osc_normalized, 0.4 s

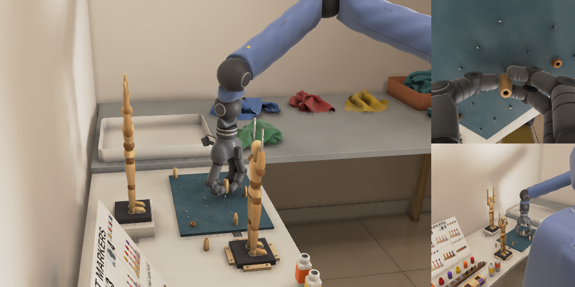R 764 -202 26, 1 1 -100, -41 -91 -1, 8, tips 0 -16 158, 15 14 160, -15 14 160. Camera 471 1027 709, 23 -89 -39, -97 -26 2

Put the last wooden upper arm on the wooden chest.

[-0.113, 0.208, 0.453, -0.008, 0.001, -0.091, 1.00, 0.000, 0.000, 0.000, 0.000, 0.000, 0.000, 0.000, 0.000, 0.000]
